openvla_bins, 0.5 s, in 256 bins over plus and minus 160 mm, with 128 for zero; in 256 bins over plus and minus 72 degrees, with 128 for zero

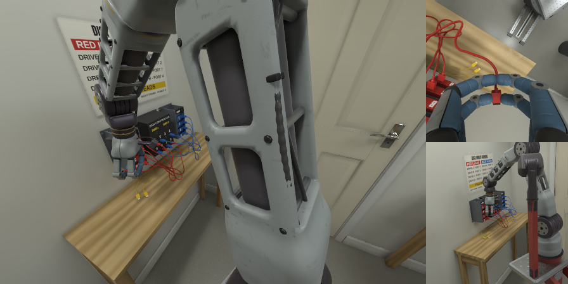R -269 106 509, -10 86 50, 9 51 -86, 0, tips 18 -7 131, 18 6 131, -18 13 130, -18 -15 131. Base. Camera 1414, 0 -86 -51

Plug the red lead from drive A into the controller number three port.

169 58 156 128 156 145 0 128 128 128 128 128 128 128 128 128 128 128 128 128 128 128
